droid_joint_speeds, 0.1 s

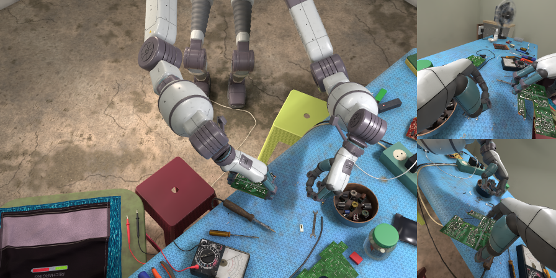R joints 119 0 -44 41 73 -78 -43, 1005 129 73, 1 5 -100, 29 96 5, 99, tips 21 -3 154, 30 121 155, 5 112 155. L joints 97 25 -7 69 54 -81 19, 1014 300 88, 2 -60 -80, -100 -4 1, 0, tips 24 -47 133, 28 -66 135, 9 -54 85. Torso joints 165. Camera 1746 44 1397, -56 -3 -83, -6 100 0

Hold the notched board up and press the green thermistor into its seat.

[0.05, -0.03, 0.21, -0.21, 0.22, -0.08, 0.02, 0.29, 0.000, 0.000, 0.000, 0.000, 0.000, 0.000, 0.000, 0.000, 0.000, 0.00, 0.00, 0.00, -0.01, 0.00, 0.00, 0.00, 1.00, 0.000, 0.000, 0.000, 0.000, 0.000, 0.000, 0.000, 0.000, 0.000, 0.000]
